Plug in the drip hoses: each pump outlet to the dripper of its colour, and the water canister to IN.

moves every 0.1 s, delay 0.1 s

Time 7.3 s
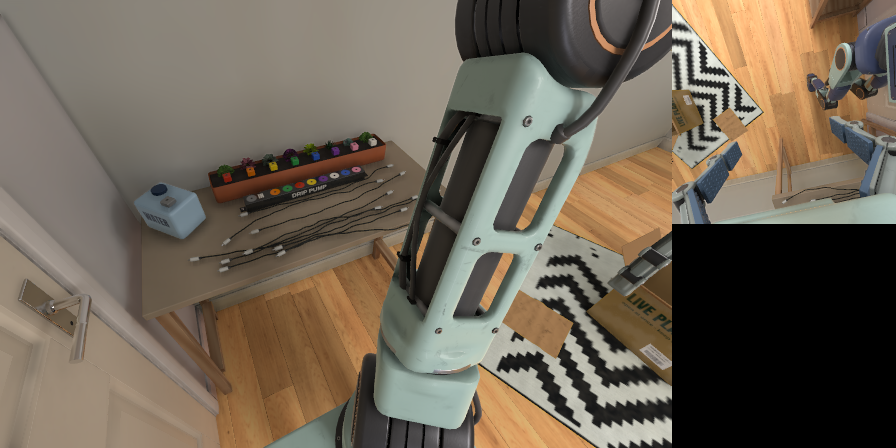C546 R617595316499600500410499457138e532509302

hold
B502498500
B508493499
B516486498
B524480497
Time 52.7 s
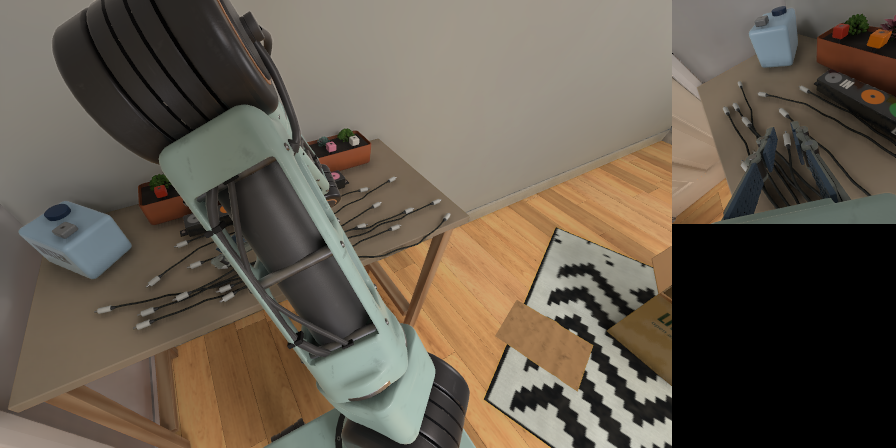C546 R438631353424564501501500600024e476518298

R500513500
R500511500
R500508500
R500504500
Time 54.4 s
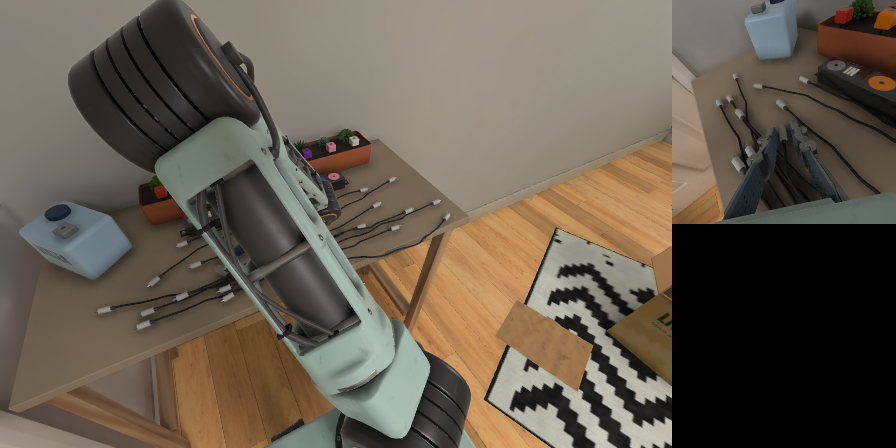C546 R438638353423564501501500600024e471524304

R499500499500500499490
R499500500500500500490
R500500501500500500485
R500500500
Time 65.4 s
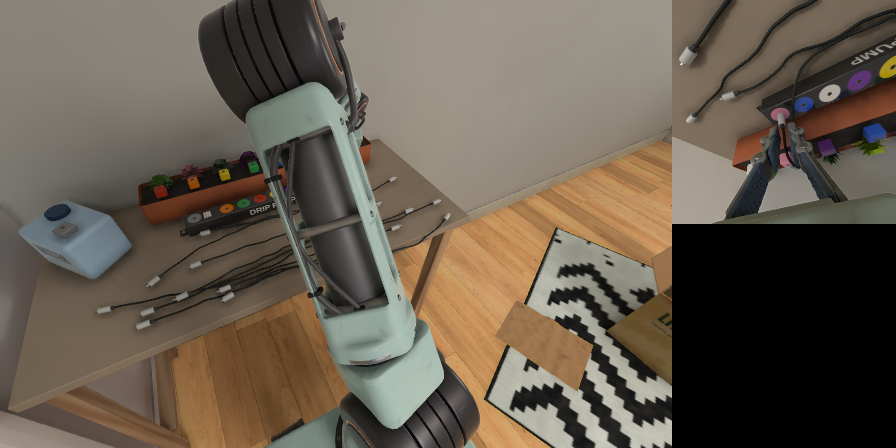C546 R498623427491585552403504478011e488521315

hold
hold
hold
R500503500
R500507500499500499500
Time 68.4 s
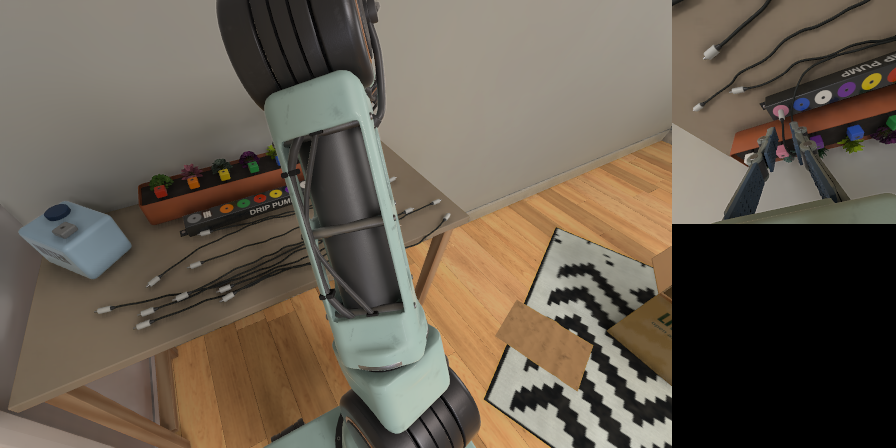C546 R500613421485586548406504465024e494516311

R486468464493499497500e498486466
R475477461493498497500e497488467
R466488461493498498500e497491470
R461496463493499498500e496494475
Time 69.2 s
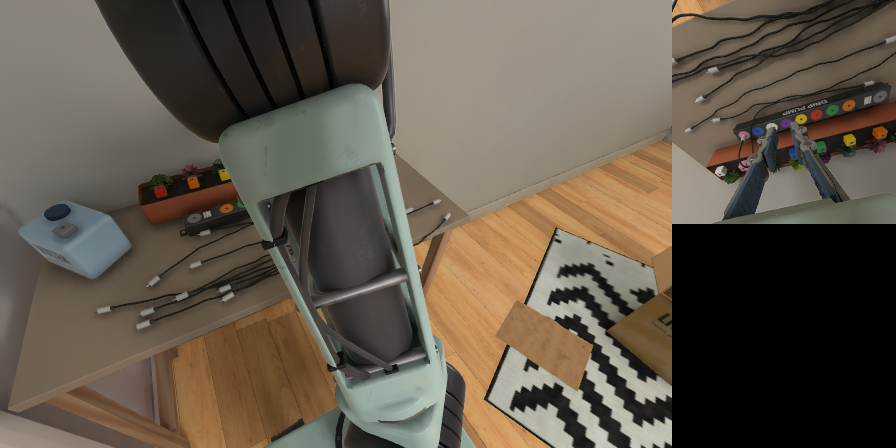C546 R473601391490594531408503460024e492507287

R452510474493499498500
R452511477494498498500
R451512481494498498500
R451513487494498499500e468516505
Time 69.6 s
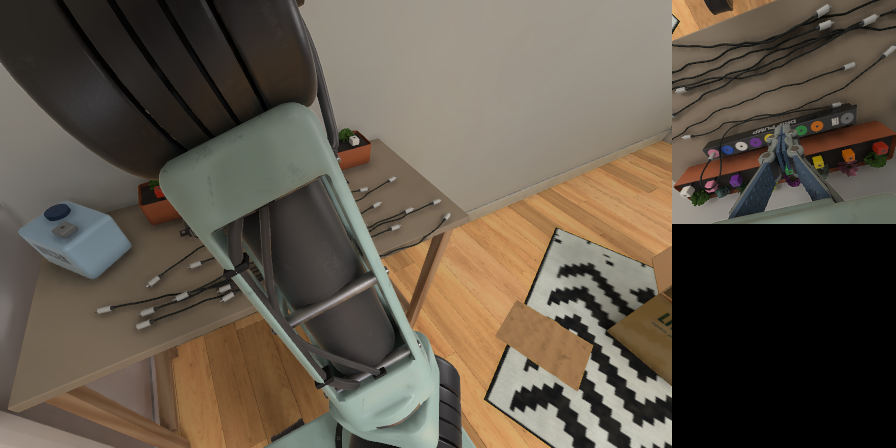C546 R450606379493598521409503458000e480511285

R449516492494498499500
R454523498494498498500
R459532503494499499500
R471536505495499499500
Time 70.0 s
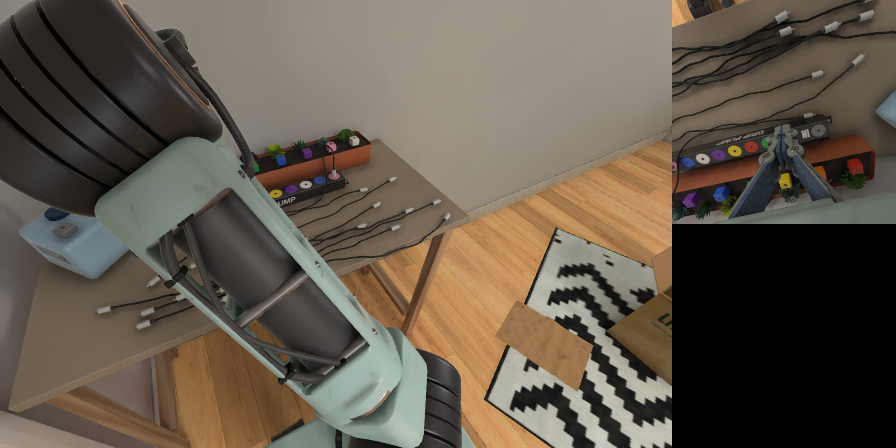C546 R431614377496599512410502456000e468519289

R486534503497499500500
R496524500498499501500
R500510500
R500502500
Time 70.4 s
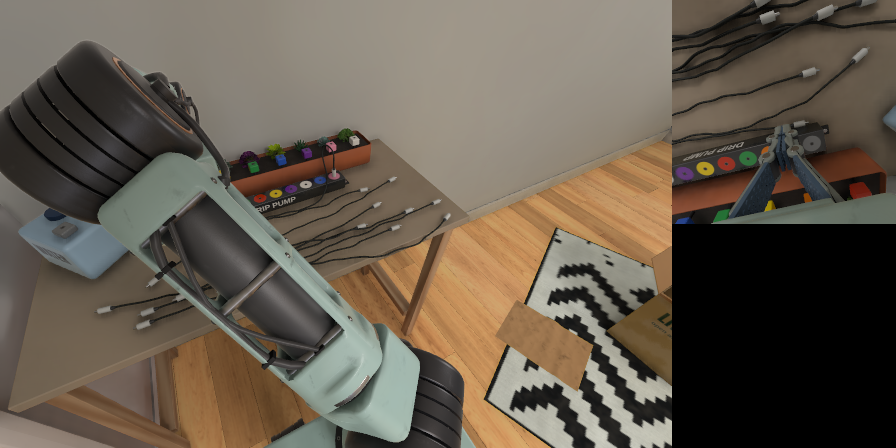C546 R426627378496600507411500455000e460528296

hold
hold
R500510504499500499500
R500519507
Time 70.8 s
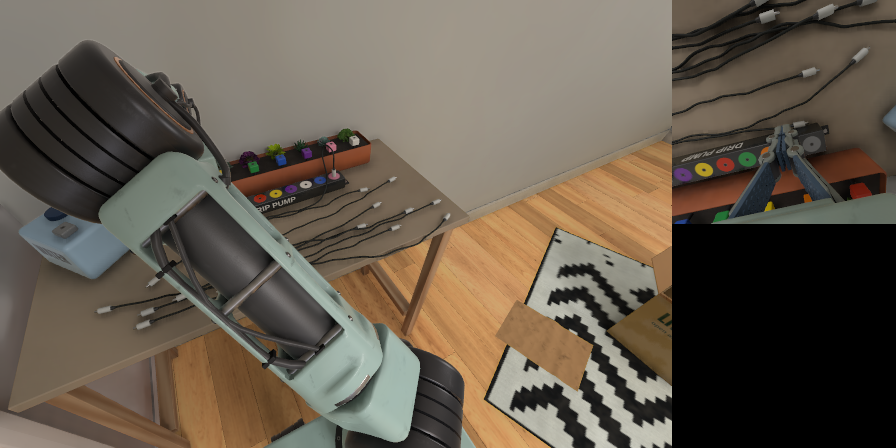C546 R425627378496600507411500455000e460528296

R499522506
R499517502500500500500e492510504
R497512500
R495508499
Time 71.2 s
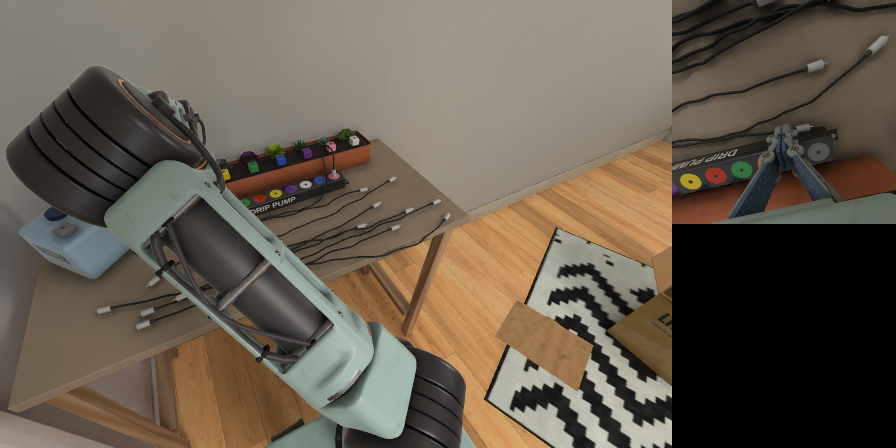C546 R425636380497600506411500455000e457533299

R492503496
R487501493
R483500491
R480501489
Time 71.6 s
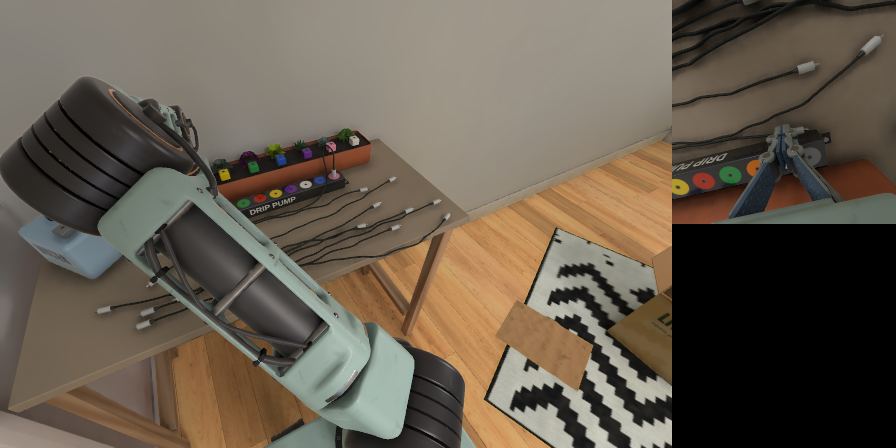C546 R421637378497600507411500455000e455534299

R477502488
R475503487
R474503487
R475503487
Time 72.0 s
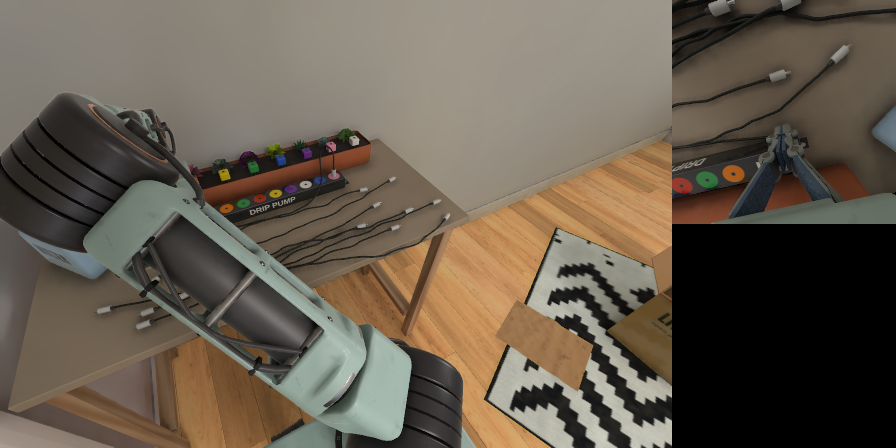C546 R411637373497600507411501455000e453536296

R475503489
R475503491
R480502495
R485498496
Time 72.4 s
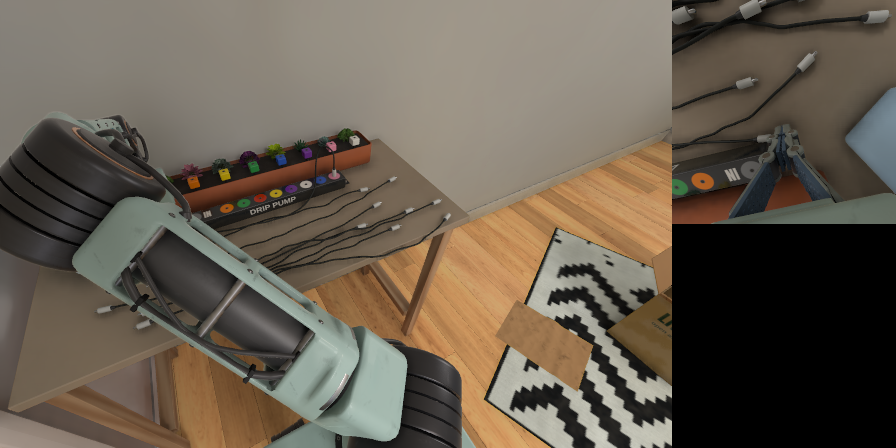C546 R401638369498600506411501455000e449540294

R492499498
hold
hold
hold
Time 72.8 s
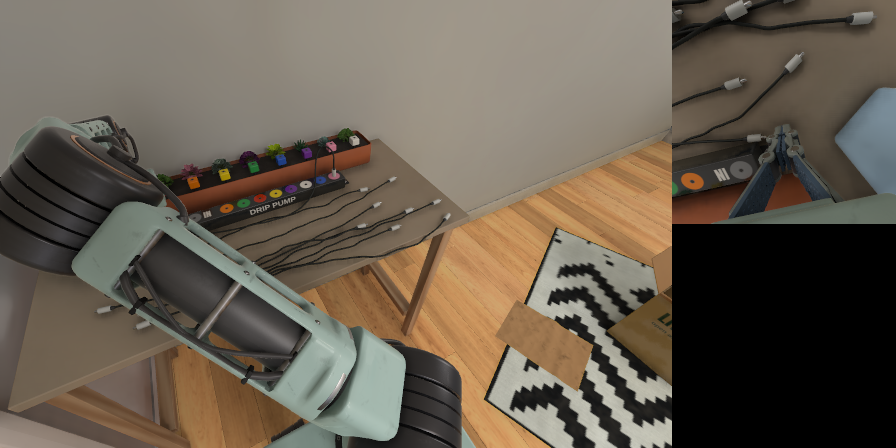C546 R398637368497600506411501455000e448542295

hold
hold
R500495501498503501500
R501490501497506501500e501500504
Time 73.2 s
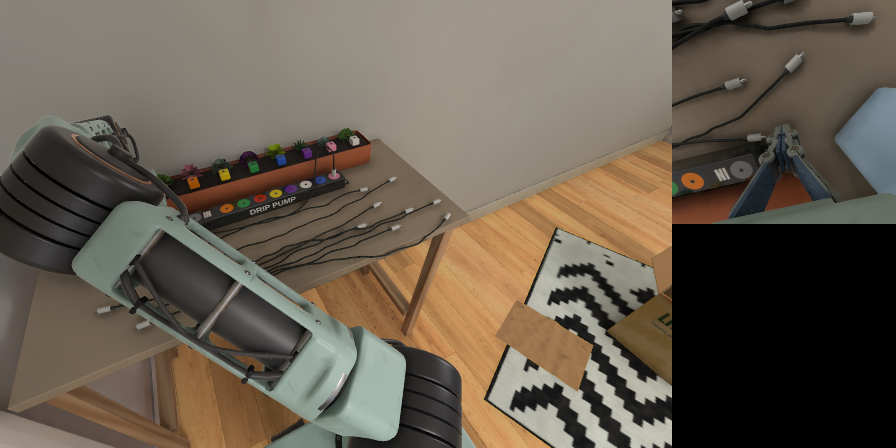C546 R398637368497600506411500455000e448541295

R502491502494509502500e501503508
R501495501492513503532
R501497503491515503500
R500496502490515503500
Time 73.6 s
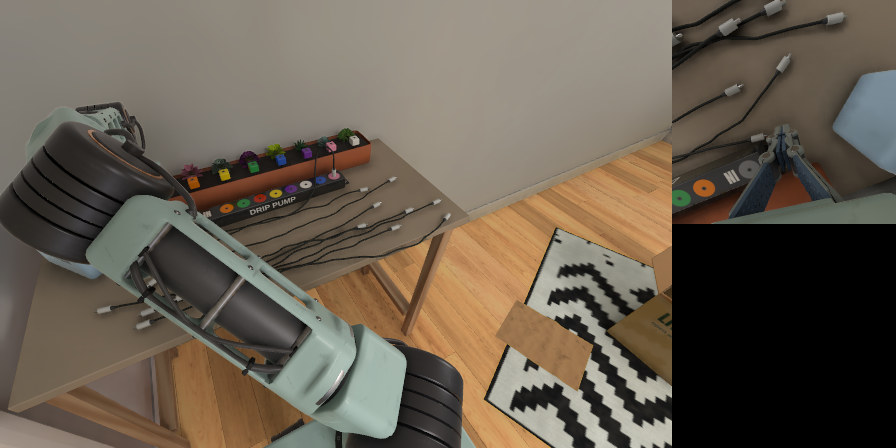C546 R398633369493600496404492474005e449543300

R501497502490515504500
R501497501491515504500
R500497500491515503500
R500497501491515503500
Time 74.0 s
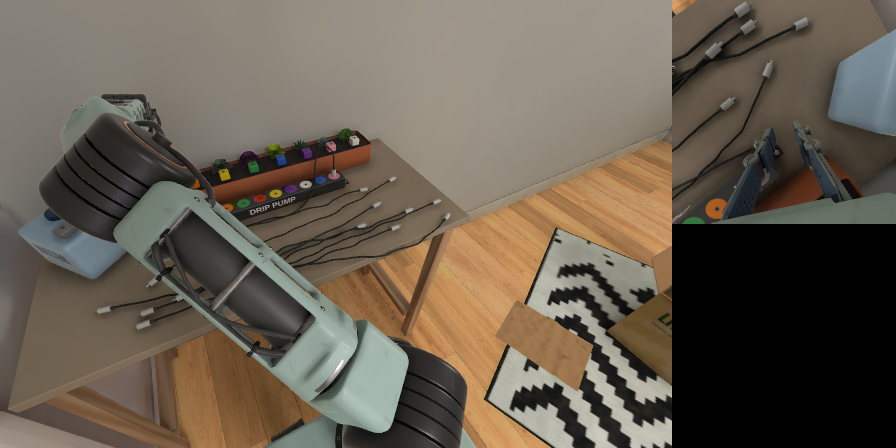C546 R398632369487598485401486495032e451544305

R500498502491515504500
R500497501491515504500
R500498500490515503500
R499498500490515503500
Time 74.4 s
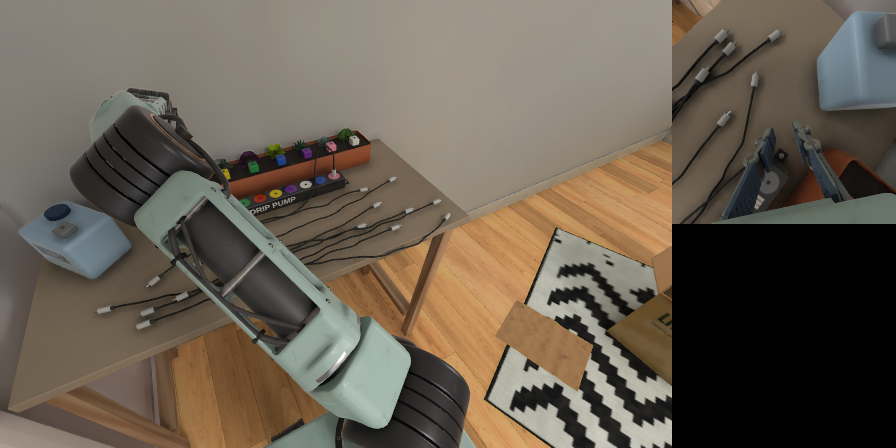C546 R398631370477594476404482520032e454544310

R499498501491515504500
R499498500491515504500
R499499500491515503500
R499500500491515503500
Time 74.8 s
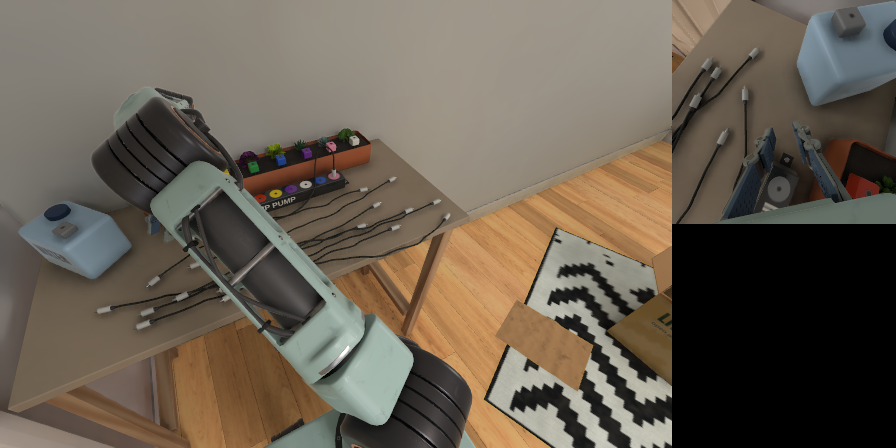C546 R397630370466589470412482545032e456544314

R499500500491515503500e503499503
R498500499491515504500
R497501499491515504500
R498501500491515503500
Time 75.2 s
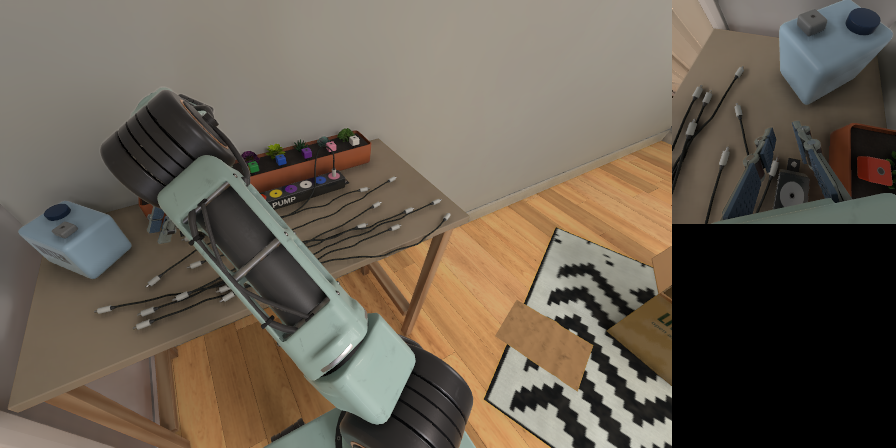C546 R397630370454582467426485566032e458543315

R499501499491515503500
R498501498491514503500
R498501499491514503500
R498502499491514503500
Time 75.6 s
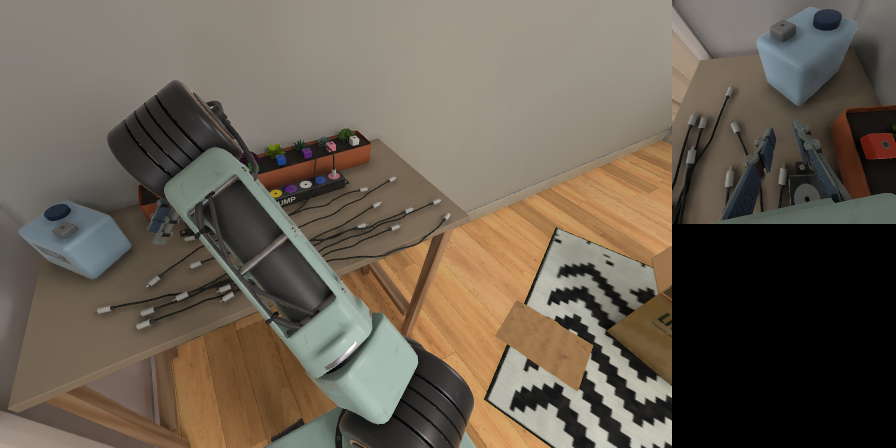C546 R396631370443575468444493582032e461541316

R499502499492513503500
R499501499494510502500e500497497
R499500499497505501500
hold
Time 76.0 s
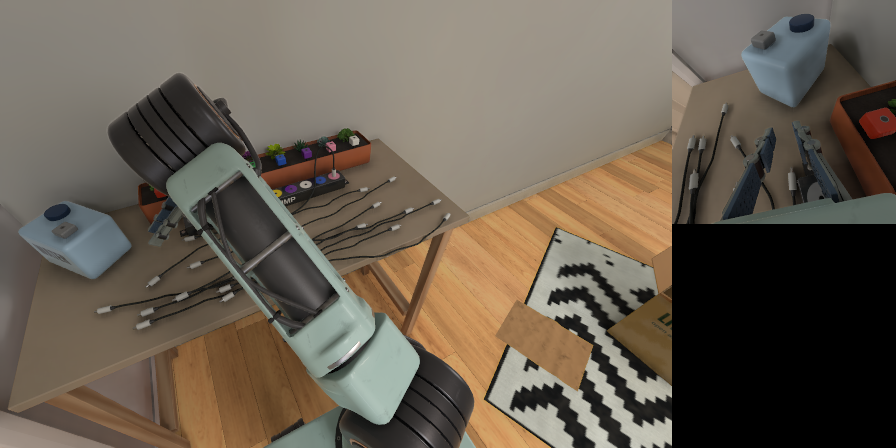C546 R395631369435570471459500591032e462539316

R500501500
hold
hold
hold
R502498501502500496492
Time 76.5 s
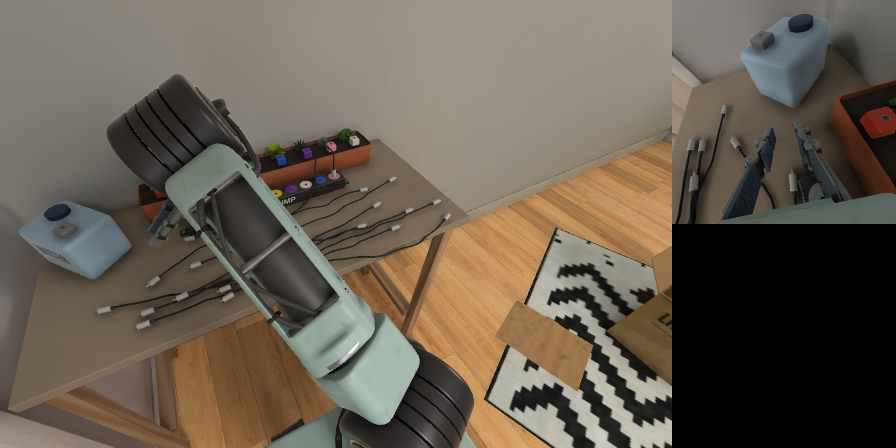C546 R395632369435570471459500591032e462539315

R504497501504501491500
R505496500506501487500
R505496501507500484500
R505496502508500482500
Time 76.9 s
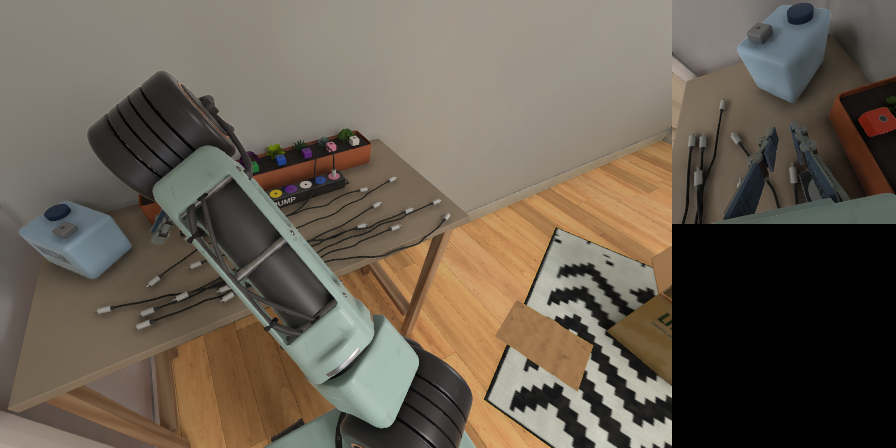C546 R397631369443578475460500592024e460537311

R506498501508501482500
R506499501508501483500
R506500502508500483500
R505501502508500482500e481513484
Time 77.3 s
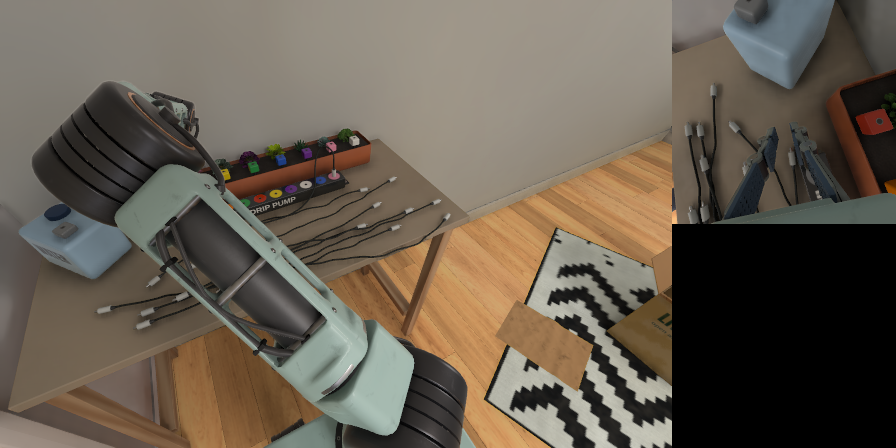C546 R399629370466593485460500592024e455537303

R505501502508501482500e481516485
R504502502507501483500e483517488
R505503502507500484500
R505505502506500486500
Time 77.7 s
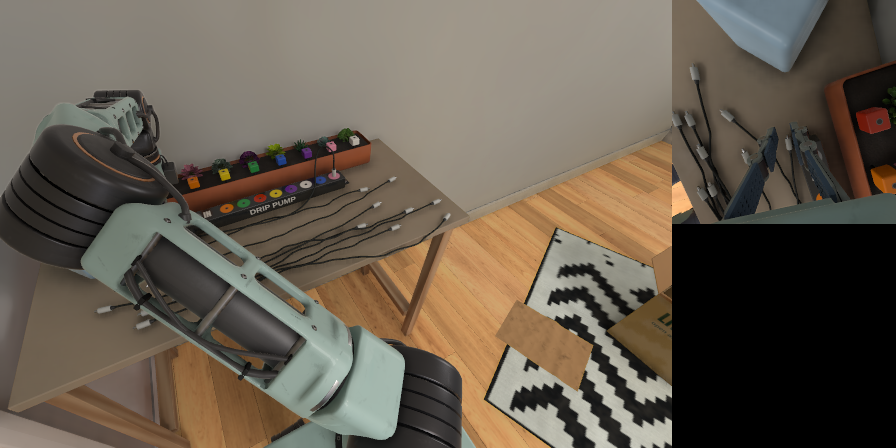C546 R402630371492600497461500592024e447543296

R504504502505500490500
R503502502503500494500
hold
hold
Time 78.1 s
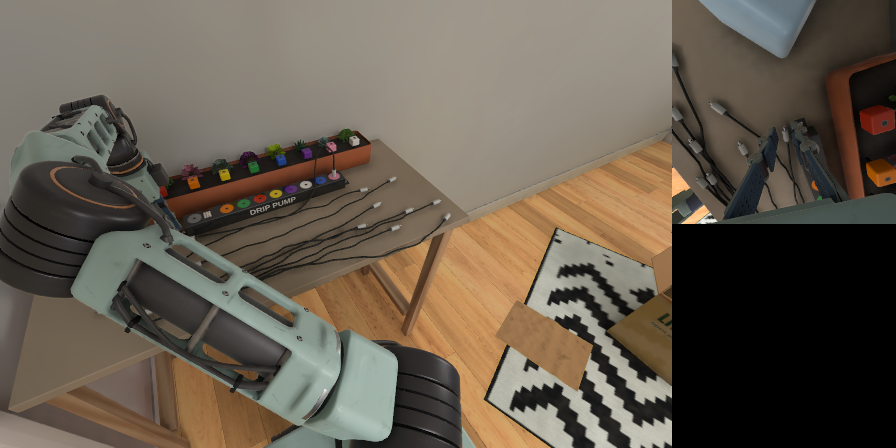C546 R403631372508600504461500592024e443549294

hold
hold
R501508500499500501495
R503515500
R503517501
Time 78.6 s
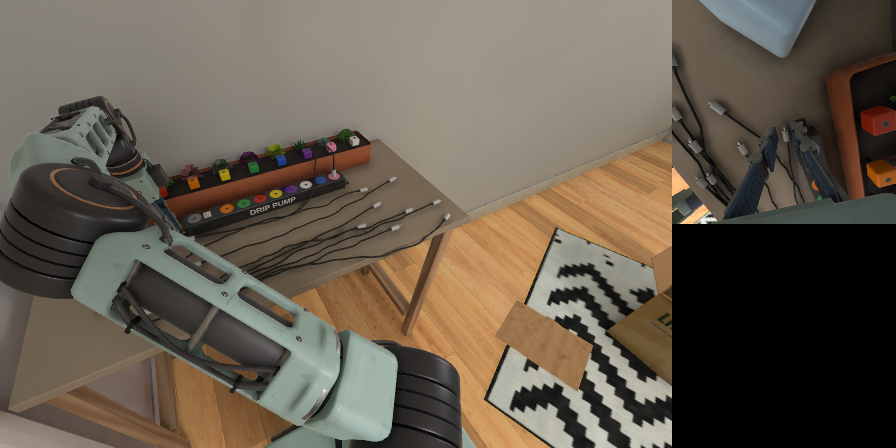C546 R403632372508600503461500592023e443549295

R502514500
R501510500
R500505500
R499502500
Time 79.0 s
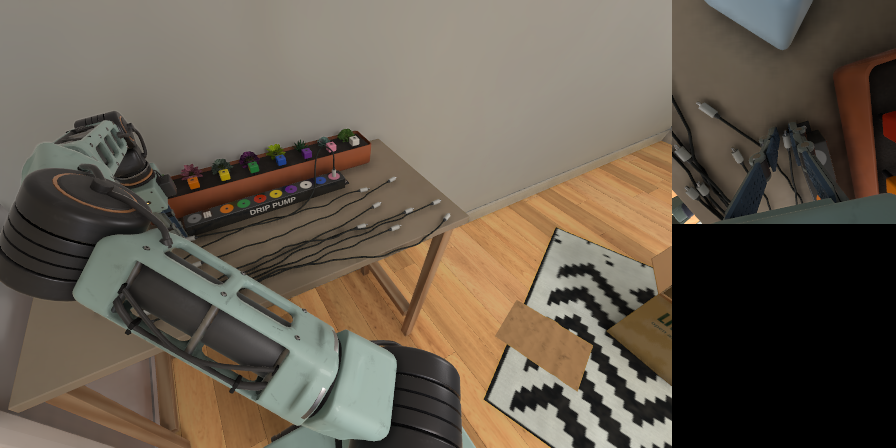C546 R405639372508600503461500592019e442551295

R499502500500500500481
hold
hold
R500501501
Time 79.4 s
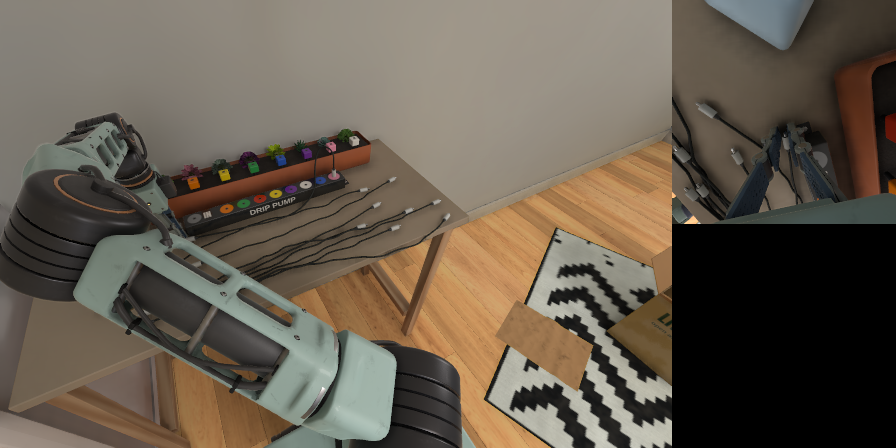C546 R404639372508600503461500592012e442551295

hold
hold
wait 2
R504499493500501500500
R509496486500502500500
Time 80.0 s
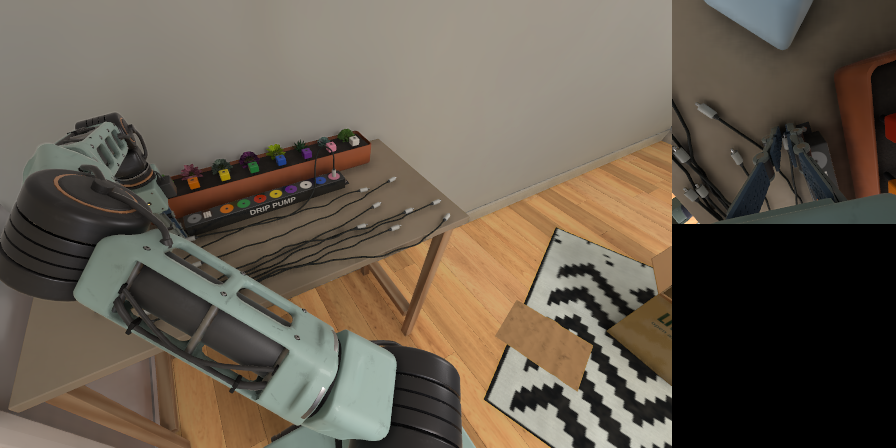C546 R405639371508600503461500592011e442550294

R517493483500503500500
R524493485500504500500e506482481
R529496490499505501500e508483485
R529500494499505501500
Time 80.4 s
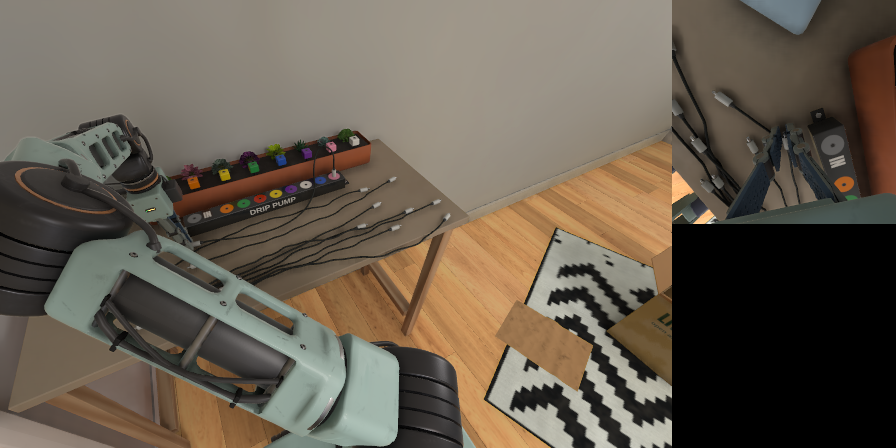C546 R412637365507600503465500594011e444543287

R525504498499504500500
R518507501
R510507502
R503504501500500500511
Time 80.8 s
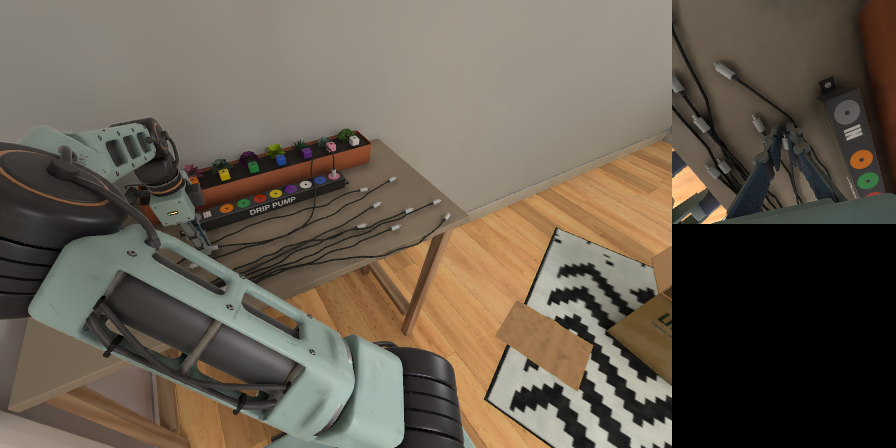C546 R423638364506600502471500596011e447539285

hold
hold
R500502499
R500501499500500500510
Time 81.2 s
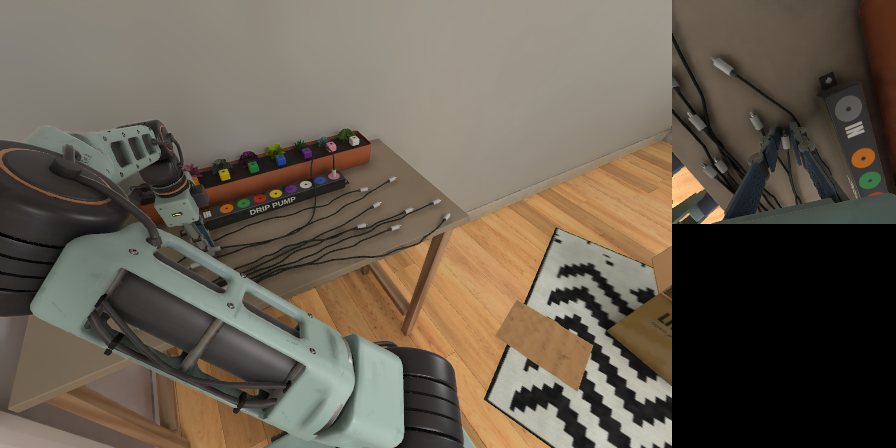C546 R423638364506600502471500596021e447539285

R501498500499500503500
R502494500498500507500
R503493501496500511500
R503494501495500515500
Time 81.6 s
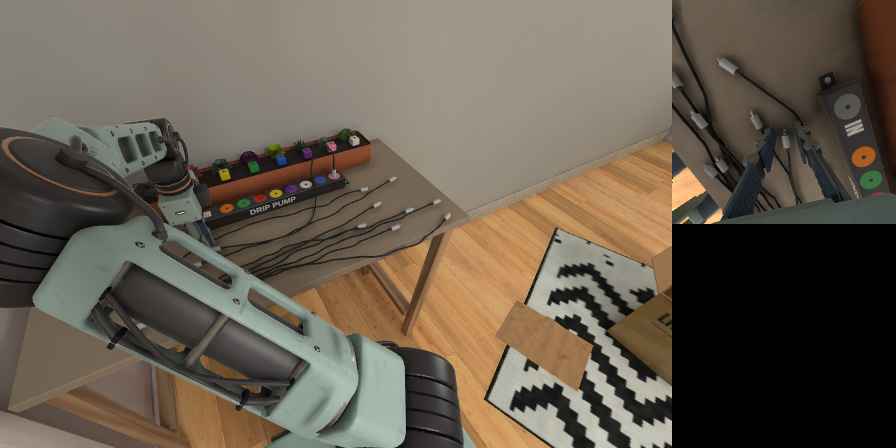C546 R424637364498600500471500596032e451534287

R504495502495500516500
R505495501495500517500
R504496501494500517500
R505496502494500516500
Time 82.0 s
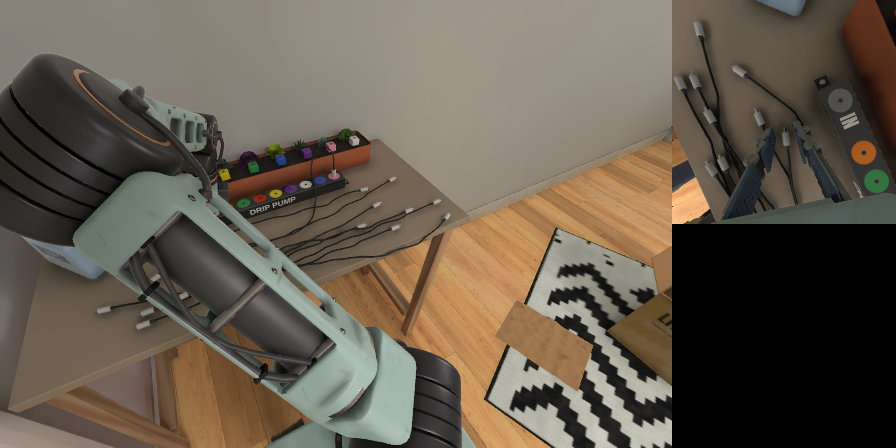C546 R425635365477597493471500596032e459528293

R505497502495500516500e516495519
R505497501495500517500
R505497501495500517500
R505497502494500516500
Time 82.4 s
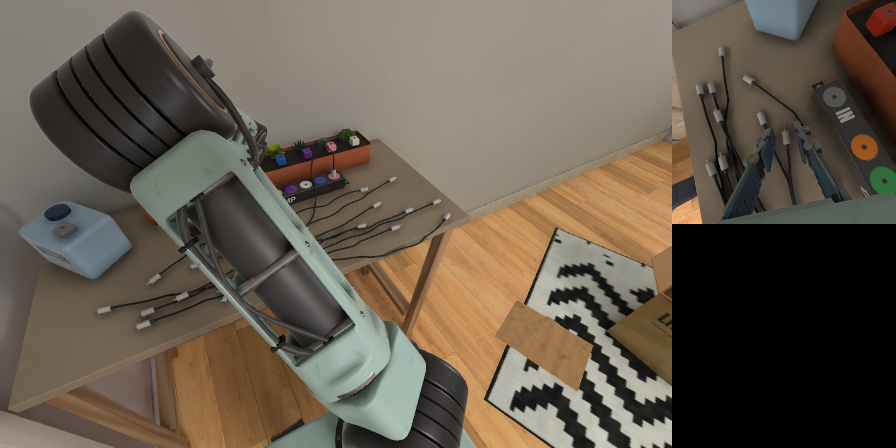C546 R427634366453587486471500596032e467525301

R505498502494499516500
R505499502495500517500
R505499502495500517500
R505498501495500516500
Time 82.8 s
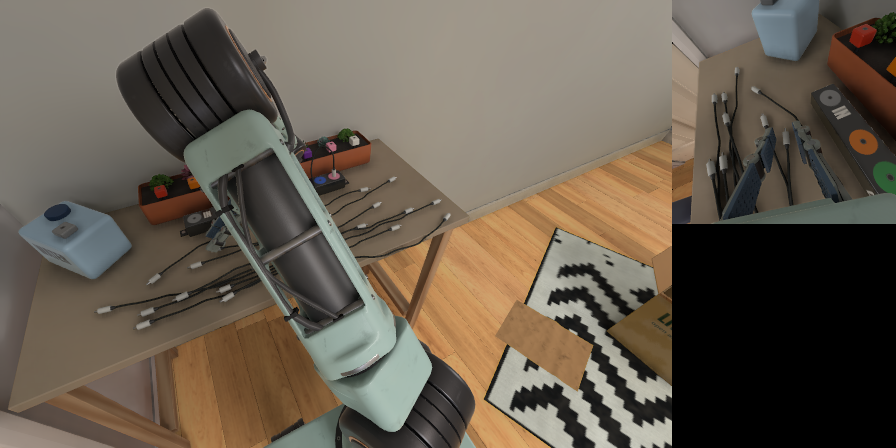C546 R429633366433571480471500596032e474527312

R505499502495500514500
R503499501496500511500
R502500501498500506500
hold
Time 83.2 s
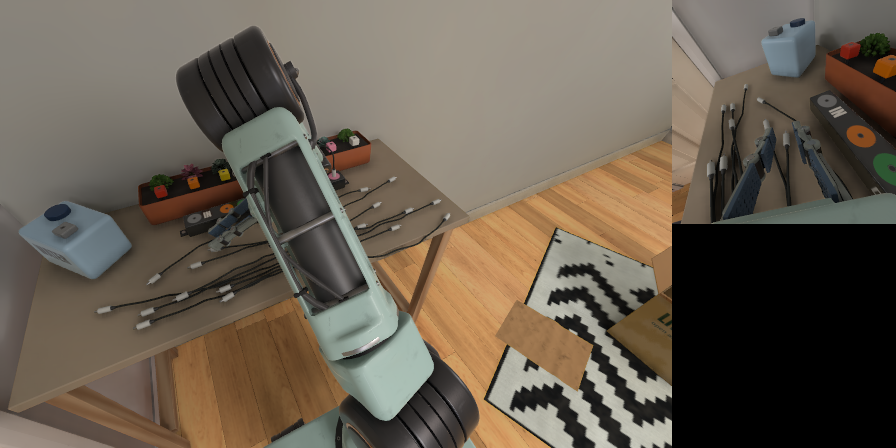C546 R431632367419554476471500596032e478532322

hold
hold
hold
R499506498500506499492
R498511496501510498500e495494489
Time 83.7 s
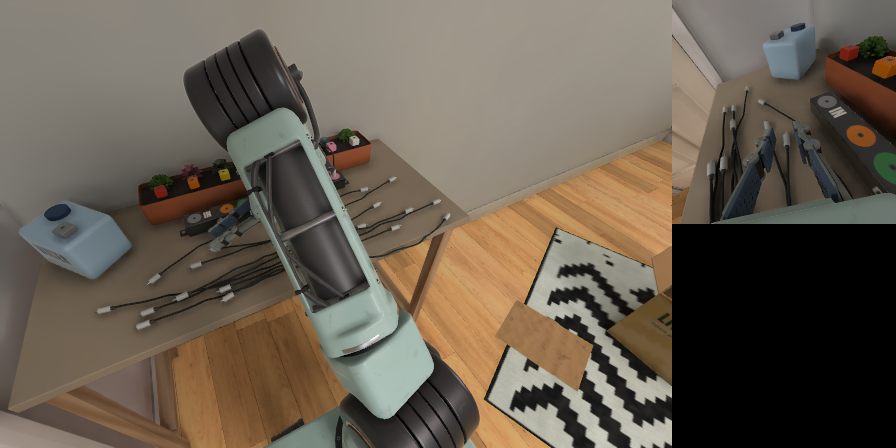C546 R431632367418553477472500596032e478532322

R498513496501507498500
R500513499500503499500
R500510500
R500506501
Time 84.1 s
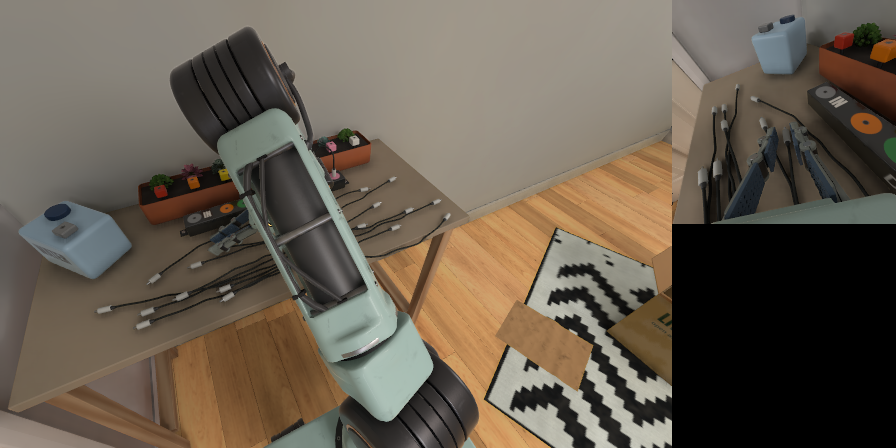C546 R431637366418555484481500598024e477532321

hold
hold
R500501500500500499476
hold
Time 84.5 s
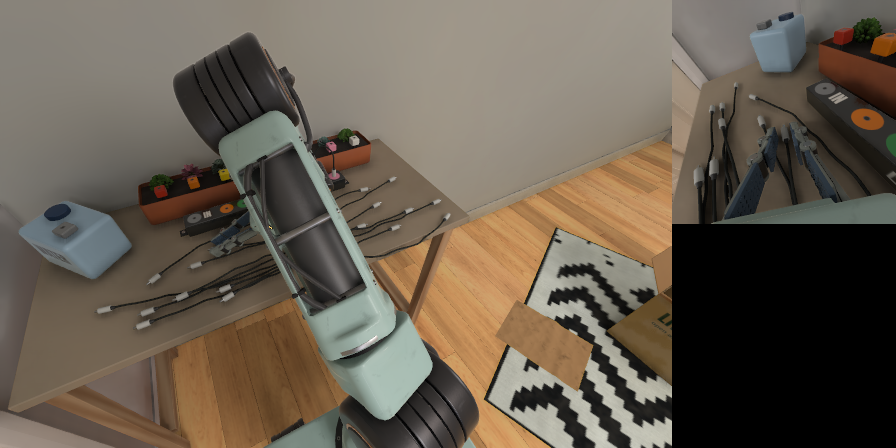C546 R431638366418554484481500598024e476533322

hold
hold
hold
hold
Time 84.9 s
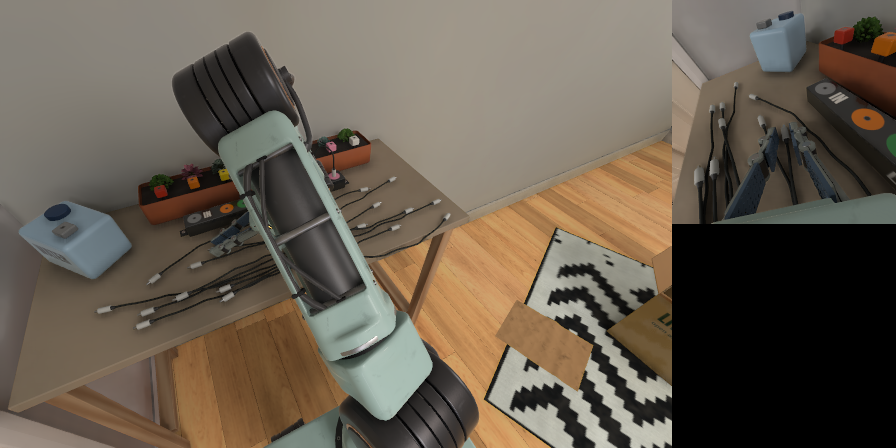C546 R431638366418555484481500598017e476532322

R500501500
hold
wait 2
R501491501502498499500
R503481502504494498500
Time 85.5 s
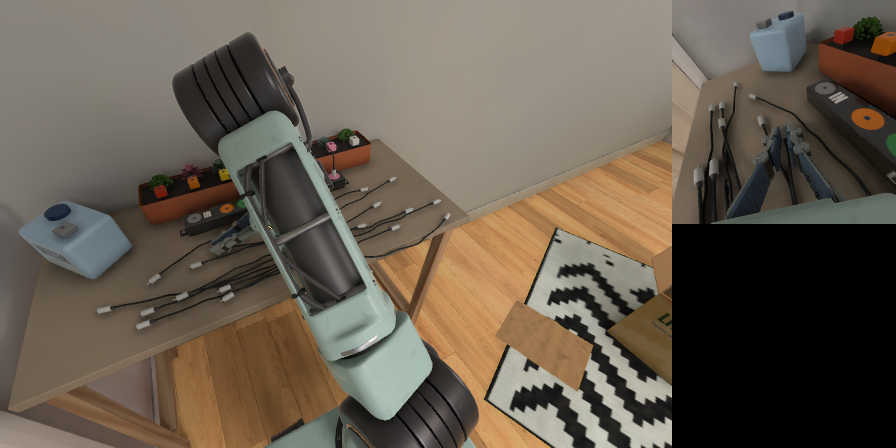C546 R431639366418555484481500598011e476532322

R505473504507490497500
R508473506509487496500
R512474508510485495500
R514476510510485495500e502495496
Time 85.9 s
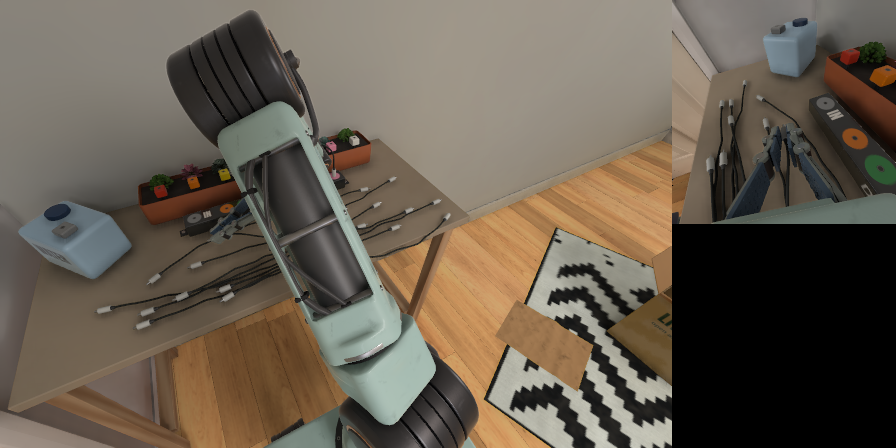C546 R433628368423560479468492594011e479527317

R517479512510485495500e501498498
R518482512509485495500
R520484513509485496500
R521485514510485496500
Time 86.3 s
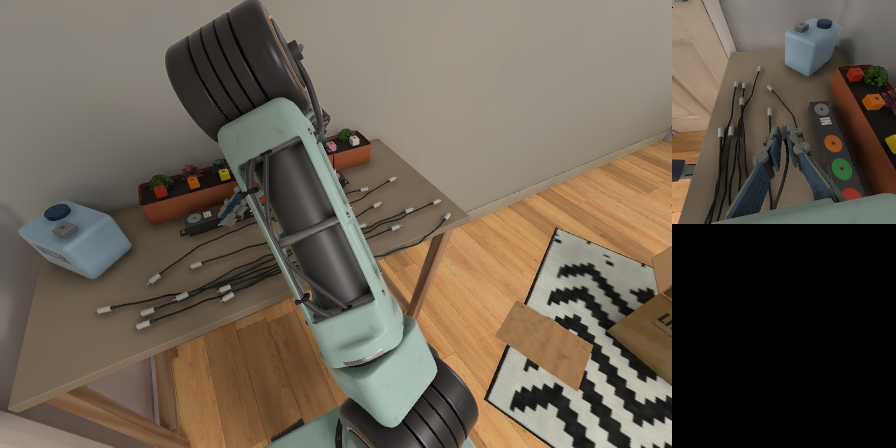C546 R440619373434570472446482582011e480525316

R522488515510486495500
R522489515510486495500
R522491514510485495500
R523492515510485495500
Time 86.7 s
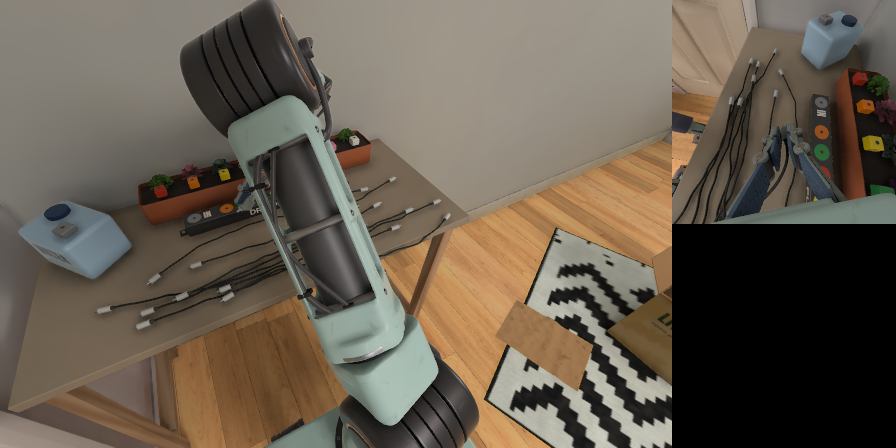C546 R450613379446578470428475565011e482526318

R522493515510485495500
R523493515510485495500
R523494515510486495500e500502502
R523495515510486495500e499501502
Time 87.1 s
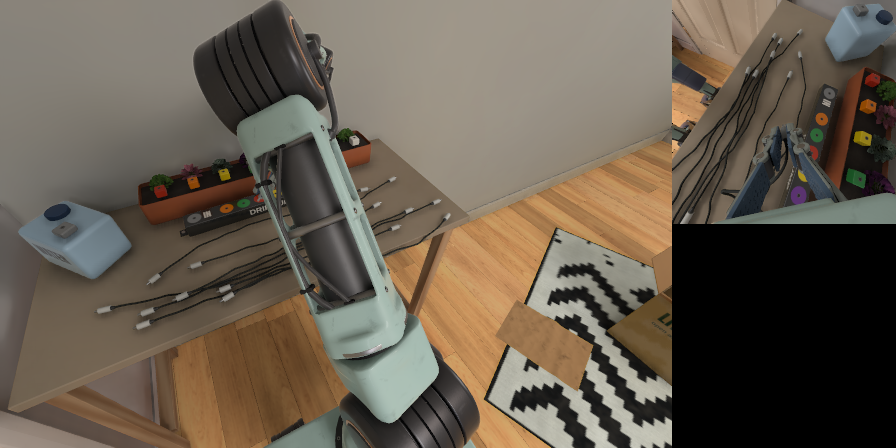C546 R461609386461587472412473539011e484527321

R522496515510485495500e501500501
R523496515511485495500e502500501
R523497515511485495500e502499499
R522497515510485495500
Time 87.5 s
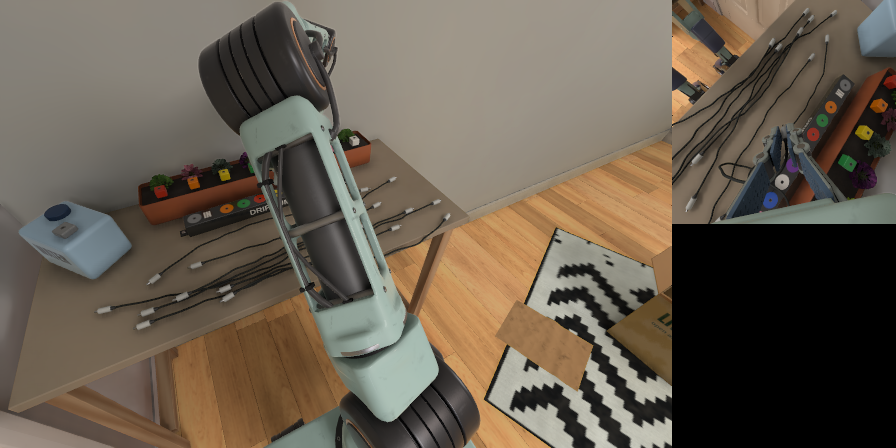C546 R470608392471593477405475517011e484527321

R522497516510485495500
R522498516510485494500
R522498515510486494500
R522499516510486495500
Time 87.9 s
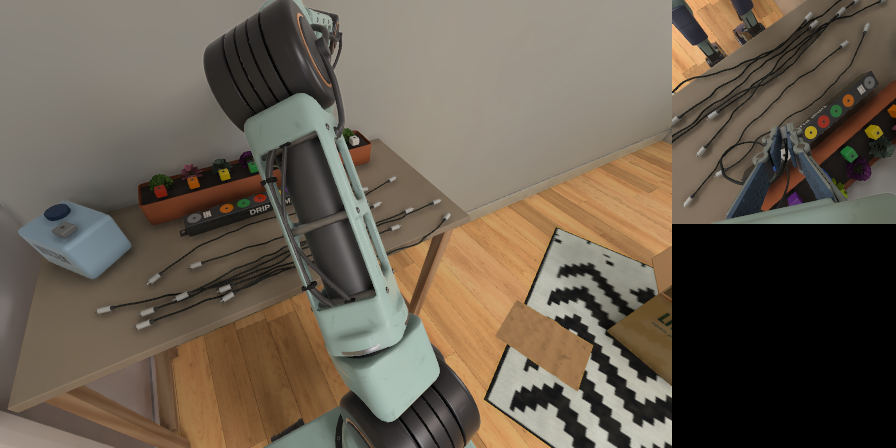C546 R480607399483598487402482491011e486526321

R523499516510485495500
R522500517511485495500
R521499517511486495500
R521499517510486496500
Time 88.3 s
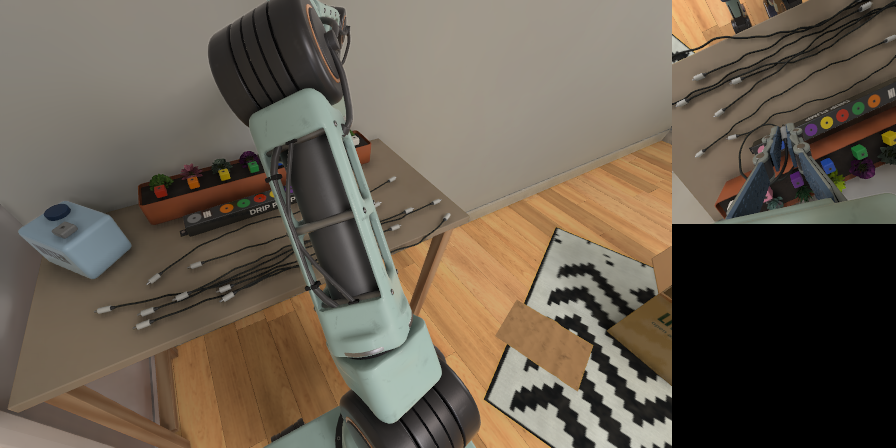C546 R490606406492600499406492467011e488524319

R521500518510486500500
R521500520511487505500
R521500521511487508500e520496505
R519500523510487509500
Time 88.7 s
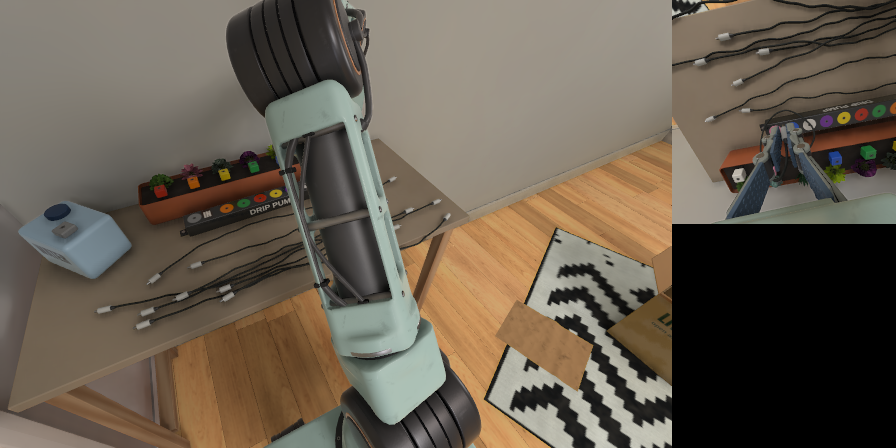C546 R499606414490599513415499447011e493521319

R514501525510487509500
R510501526511487509500
R504501527511487509500
R499502528510488508500
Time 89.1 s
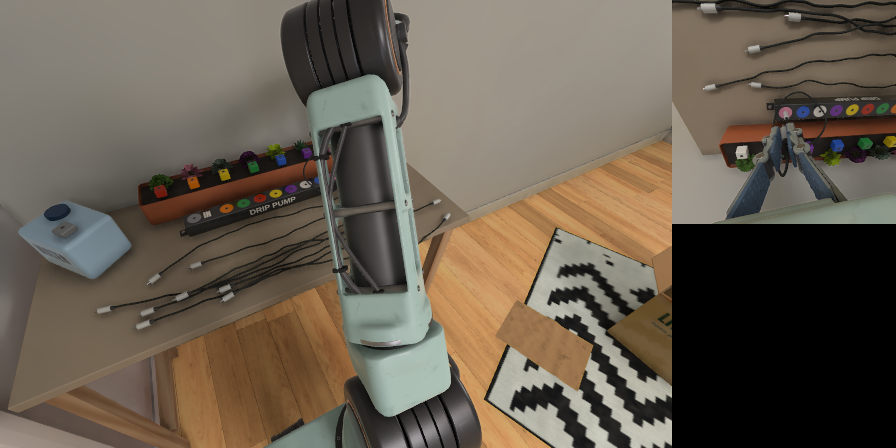C546 R506607425473593524428497431011e503523324

R492502530509489507500
R486502531507491506500
R483501530505495504500
R483501526
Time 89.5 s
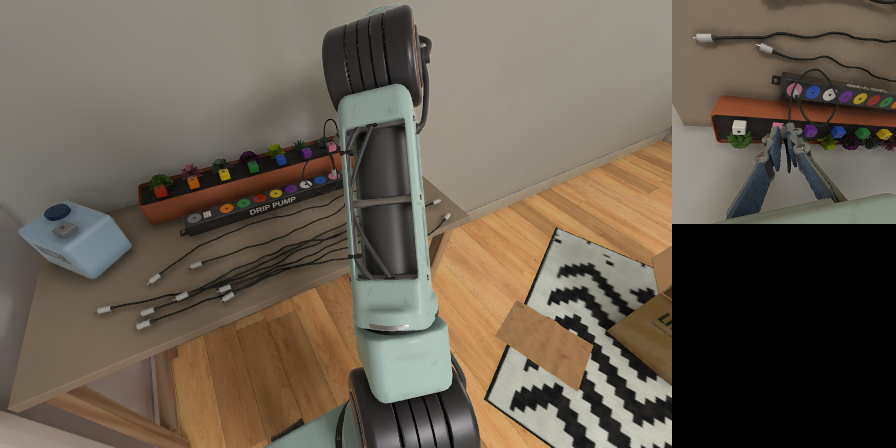C546 R503608438459586530440499420011e510530333

R489500515
hold
hold
R500500500
